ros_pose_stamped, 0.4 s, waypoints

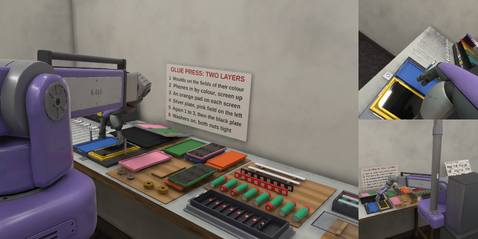R 509 382 866, -9 1 -100, 1 100 1, 80, tips 15 0 122, 23 95 122, 6 95 123, -9 31 78, -18 32 70. Base. Camera -128 -519 1237, 71 65 -27, 68 -73 2
pose: {position: {x: 0.5092, y: 0.3824, z: 0.8660}, orientation: {x: -0.003, y: -0.999, z: -0.005, w: 0.045}}
gripper: {position: 0.0799}
thumb: {thumb_x: 0.0152, thumb_y: 0.0000, thumb_z: 0.1216}
index: {index_x: 0.0233, index_y: 0.0950, index_z: 0.1217}
middle: {middle_x: 0.0061, middle_y: 0.0949, middle_z: 0.1230}
ring: {ring_x: -0.0088, ring_y: 0.0315, ring_z: 0.0782}
little: {little_x: -0.0183, little_y: 0.0320, little_z: 0.0704}
base: {forward: 0.0000, left: 0.0000, turn_left: 0.000}

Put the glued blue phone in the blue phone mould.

pose: {position: {x: 0.5437, y: 0.3563, z: 0.9166}, orientation: {x: 0.000, y: -1.000, z: 0.007, w: 0.029}}
gripper: {position: 0.0754}
thumb: {thumb_x: 0.0152, thumb_y: 0.0012, thumb_z: 0.1216}
index: {index_x: 0.0234, index_y: 0.0940, index_z: 0.1217}
middle: {middle_x: 0.0061, middle_y: 0.0939, middle_z: 0.1230}
ring: {ring_x: -0.0088, ring_y: 0.0315, ring_z: 0.0772}
little: {little_x: -0.0181, little_y: 0.0325, little_z: 0.0702}
